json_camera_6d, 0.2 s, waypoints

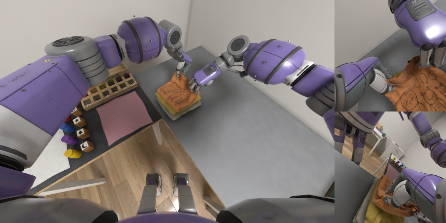R 137 -98 538, -20 41 89, -88 32 -34, 1, tips 17 33 125, 21 49 125, 5 50 125, -13 48 122. L 68 -192 588, -16 56 81, -82 38 -42, 1, tips 13 -36 125, 21 -53 126, 1 -50 127, -13 -47 122. Base. Head 0 62. Camera 571, 0 -47 -88
{"right": {"position": [0.137, -0.098, 0.538], "rotation": [0.428, 0.853, -0.297, -0.882, 0.324, -0.343], "gripper": 0.001, "thumb": [0.017, 0.033, 0.125], "index": [0.021, 0.049, 0.125], "middle": [0.005, 0.050, 0.125], "ring": [-0.013, 0.048, 0.122]}, "left": {"position": [0.068, -0.192, 0.588], "rotation": [0.546, 0.738, -0.398, -0.823, 0.381, -0.422], "gripper": 0.001, "thumb": [0.013, -0.036, 0.125], "index": [0.021, -0.053, 0.126], "middle": [0.001, -0.050, 0.127], "ring": [-0.013, -0.047, 0.122]}, "base": [0.000, 0.000, 0.000], "head": [-0.001, 1.083]}

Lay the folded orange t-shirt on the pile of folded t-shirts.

{"right": {"position": [0.141, -0.095, 0.553], "rotation": [0.441, 0.847, -0.296, -0.875, 0.332, -0.354], "gripper": 0.000, "thumb": [0.019, 0.067, 0.109], "index": [0.019, 0.029, 0.115], "middle": [0.005, 0.041, 0.120], "ring": [-0.013, 0.047, 0.121]}, "left": {"position": [0.073, -0.188, 0.603], "rotation": [0.553, 0.737, -0.388, -0.815, 0.379, -0.439], "gripper": 0.000, "thumb": [0.019, -0.071, 0.109], "index": [0.019, -0.032, 0.116], "middle": [0.005, -0.037, 0.120], "ring": [-0.013, -0.047, 0.122]}, "base": [0.000, 0.000, 0.000], "head": [-0.001, 1.082]}
